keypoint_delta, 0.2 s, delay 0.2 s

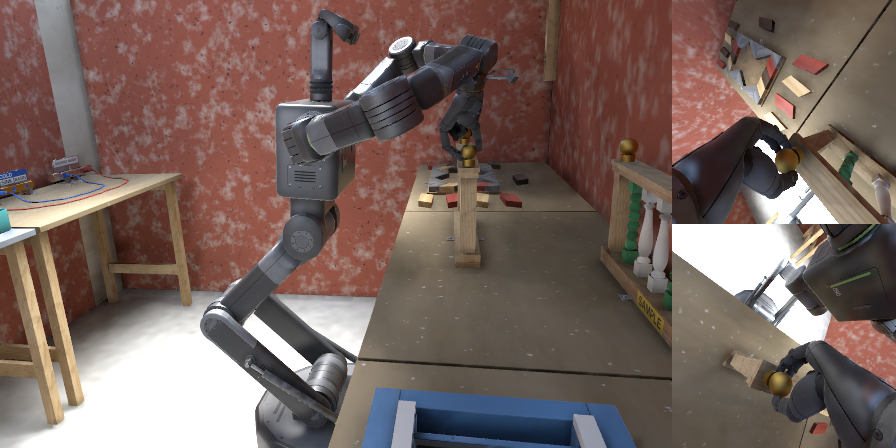R 304 181 1209, 46 88 10, -82 37 44, 28, tips 13 24 124, 25 68 125, 6 66 124, -9 41 61, -20 39 54. L 391 181 1599, -41 88 -23, -31 -38 -87, 28, tips 16 -24 124, 24 -68 125, 6 -67 125, -10 -40 61, -21 -40 55. Base. Camera 1267, -2 27 96, 100 6 0

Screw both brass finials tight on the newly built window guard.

R512499551441506392509496413t504507499i499496499m500500500r499501496l500501498 L504500454477505618506495560t499493499i500502499m501503499r500499496l500500497 B500500500
